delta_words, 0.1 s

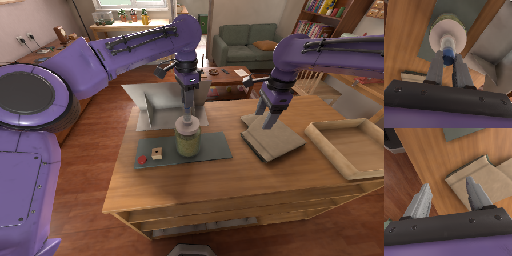R 250 339 377, 1 100 0, -1 0 100, 64. L -18 312 438, 0 100 0, -40 0 91, 21. Base. Head 2 46. Camera 1439, 0 72 70, 100 0 0

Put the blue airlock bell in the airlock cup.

R right 0 L down 5 near 1 close 21 B500500500 E500500
